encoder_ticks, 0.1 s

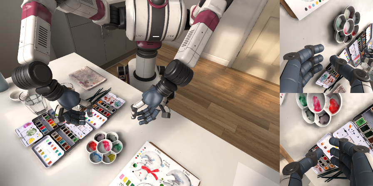R joints 156 33 12 76 -8 -64 69, 671 -334 94, -9 42 -90, 13 -90 -43, 13, tips 0 -16 145, 23 14 146, 0 14 146, -23 14 146. L joints 151 -11 29 77 20 -31 107, 686 -130 93, 8 -55 -83, 16 -82 55, 12, tips 0 16 145, 23 -14 146, 0 -14 146, -23 -14 146. Torso joints 68. Camera 1052 -182 567, -72 11 -68, 10 99 5
3822,2426,2181,2915,1953,1322,2839,13,0,-16,145,23,14,146,0,14,146,-23,14,146,3768,1922,2378,2921,2277,1691,3269,12,0,16,145,23,-14,146,0,-14,146,-23,-14,146,68

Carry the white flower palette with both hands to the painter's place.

3925,2418,2132,2973,1978,1340,2823,13,0,-17,145,23,14,146,0,14,146,-23,14,146,3860,1925,2383,2979,2309,1711,3254,13,0,16,145,23,-14,146,0,-14,146,-23,-14,146,48
